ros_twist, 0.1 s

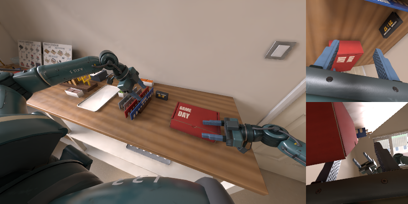R 458 -49 86, -5 94 -34, -100 -6 -1, 64. L 467 290 175, 40 -37 -84, 92 18 36, 66. Base. Head 27 40. Camera 105 38 475, 68 35 -64, 45 -89 0

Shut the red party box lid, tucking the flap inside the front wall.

right_twist: {linear: {x: 0.028, y: -0.008, z: 0.016}, angular: {x: -0.14, y: 0.01, z: 0.01}}
right_gripper: {position: 0.024}
left_twist: {linear: {x: -0.006, y: 0.232, z: 0.021}, angular: {x: 0.14, y: 0.08, z: 0.34}}
left_gripper: {position: 0.066}
cmd_vel: {linear: {x: 0.000, y: 0.000}, angular: {z: 0.00}}
head: {pan: 0.00, tilt: 0.00}
